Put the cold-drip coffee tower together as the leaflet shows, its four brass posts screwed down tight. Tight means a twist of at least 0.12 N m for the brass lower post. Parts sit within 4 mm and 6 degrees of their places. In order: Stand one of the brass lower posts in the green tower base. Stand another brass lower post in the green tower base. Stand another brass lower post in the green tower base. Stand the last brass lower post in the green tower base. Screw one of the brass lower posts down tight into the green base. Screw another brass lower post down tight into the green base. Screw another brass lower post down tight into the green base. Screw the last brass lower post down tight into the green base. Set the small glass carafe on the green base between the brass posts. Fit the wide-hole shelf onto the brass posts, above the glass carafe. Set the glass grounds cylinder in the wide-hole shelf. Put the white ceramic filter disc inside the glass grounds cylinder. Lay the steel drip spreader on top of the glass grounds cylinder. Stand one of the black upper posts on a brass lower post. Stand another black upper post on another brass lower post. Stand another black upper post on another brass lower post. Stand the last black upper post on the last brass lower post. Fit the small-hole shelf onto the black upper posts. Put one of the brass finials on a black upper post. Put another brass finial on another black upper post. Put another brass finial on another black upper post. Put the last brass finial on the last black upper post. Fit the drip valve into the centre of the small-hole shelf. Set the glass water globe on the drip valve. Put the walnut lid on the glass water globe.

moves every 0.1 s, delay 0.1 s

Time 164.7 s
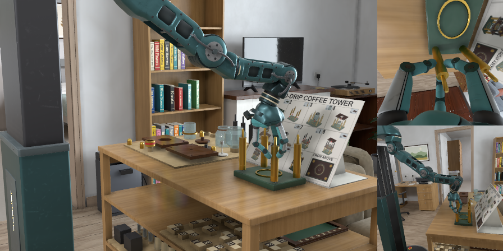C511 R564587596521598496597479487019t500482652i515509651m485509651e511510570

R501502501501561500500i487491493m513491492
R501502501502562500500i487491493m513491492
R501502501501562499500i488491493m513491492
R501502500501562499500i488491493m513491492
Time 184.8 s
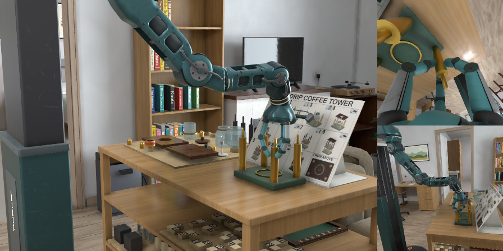C511 R564587596487598484442479421021t500481653i517510653m485509653e501522566

R499500499499458499500i501501500m497501500
R499500499500445499500t500495499i504502499m494503500
R500500500500440500500t500494499i506503499m494503500
R500499500500439500500
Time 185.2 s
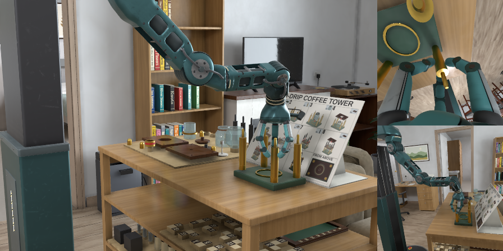C511 R564587596498598479490479403027t500478653i519511653m482510653e503521566

R500499499500439500500t500498500i502501501
R499500499500438501500i500500501
R499500499500439501500t500501500
R500499499500439500500
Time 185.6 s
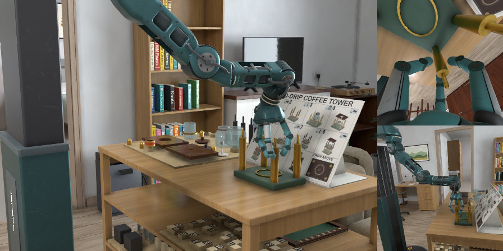C511 R564587596516598486576479439036t500473653i523513653m478513653e508514568

R500499499500439500500
R500499499500438501500
R500499499500438501500
R500500499500439500500
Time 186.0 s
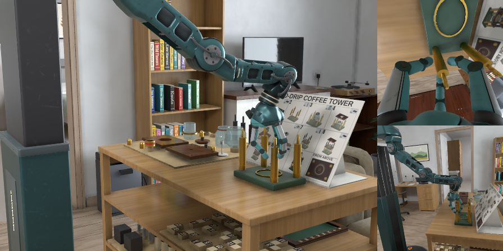C511 R564587596521598504596479519036t500474653i523513653m478513653e511510571

R500500500499439500500
R501500500499439500500
R501499500500438500500
R501500500500438500500
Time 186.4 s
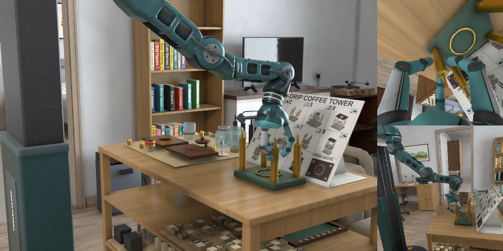C511 R564587596510598519547479586036t500474653i523513653m478513653e508512572

R501500500500439500500
R501500500500439499500
R501500501500439499500
R500501501499439499500
